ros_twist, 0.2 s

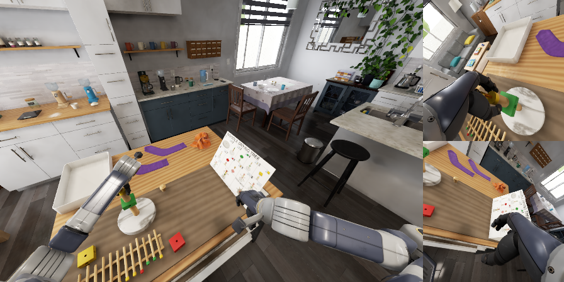R 364 -121 1191, 0 0 -100, 97 26 0, 70, tips 15 5 125, 24 90 126, 6 89 125, -10 40 66, -22 39 60. L 499 413 1115, 0 0 -100, -12 -99 0, 29, tips 15 -25 124, 24 -67 126, 6 -70 126, -10 -40 66, -22 -40 59. Base. Head 0 37. Camera 122 0 1706, 79 0 -61, 0 -100 0

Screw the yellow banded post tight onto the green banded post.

right_twist: {linear: {x: -0.002, y: 0.000, z: 0.001}, angular: {x: 0.00, y: 0.00, z: 0.00}}
right_gripper: {position: 0.070}
right_thumb: {thumb_x: 0.000, thumb_y: 0.000, thumb_z: 0.000}
right_index: {index_x: 0.000, index_y: 0.000, index_z: 0.000}
right_middle: {middle_x: 0.000, middle_y: 0.000, middle_z: 0.000}
right_ring: {ring_x: 0.000, ring_y: 0.000, ring_z: 0.000}
right_little: {little_x: 0.000, little_y: 0.000, little_z: 0.000}
left_twist: {linear: {x: -0.001, y: 0.001, z: 0.000}, angular: {x: 0.01, y: -0.02, z: -0.14}}
left_gripper: {position: 0.010}
left_thumb: {thumb_x: 0.001, thumb_y: -0.015, thumb_z: 0.000}
left_index: {index_x: 0.000, index_y: 0.026, index_z: 0.000}
left_middle: {middle_x: 0.000, middle_y: 0.026, middle_z: -0.001}
left_ring: {ring_x: 0.000, ring_y: 0.000, ring_z: 0.000}
left_little: {little_x: 0.000, little_y: 0.000, little_z: 0.000}
cmd_vel: {linear: {x: 0.000, y: 0.000}, angular: {z: 0.00}}
head: {pan: 0.00, tilt: 0.00}
